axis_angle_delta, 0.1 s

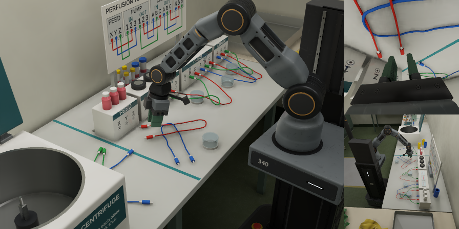R 223 -469 72, 16 -10 -98, 52 85 0, 26. Base. Camera 1169 426 903, -65 -55 -53, -64 77 -2

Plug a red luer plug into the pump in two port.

position: 0.0 0.0 -0.3; rotation: 0.21 -0.84 -0.49 0.2
base: 0.0 0.0 0.0
